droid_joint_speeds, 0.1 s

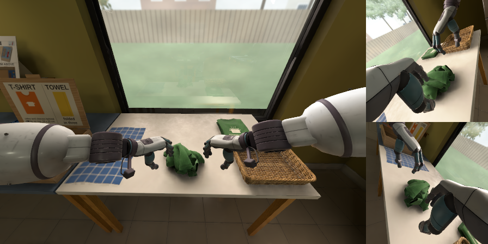R joints -21 126 32 133 48 -24 59, 584 -145 129, 6 6 -100, 73 68 9, 60, tips 21 18 153, 30 98 155, 6 98 154. L joints 124 63 -110 135 40 -36 52, 590 92 125, 18 -17 -97, -70 67 -25, 60, tips 21 -18 153, 30 -98 154, 6 -98 155. Torso joints 411. Base. Head 0 35. Camera 233 0 580, 82 0 -57, 0 -100 0

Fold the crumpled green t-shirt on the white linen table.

[0.01, 0.05, -0.01, -0.01, 0.05, 0.02, -0.01, 0.49, 0.000, 0.000, 0.000, 0.000, 0.000, 0.000, 0.000, 0.000, 0.000, -0.02, 0.01, 0.01, 0.02, -0.05, 0.01, 0.00, 0.50, 0.000, 0.000, 0.000, 0.000, 0.000, 0.000, 0.000, 0.000, 0.000, 0.000, 0.000, 0.000, 0.00, 0.00, 0.00]
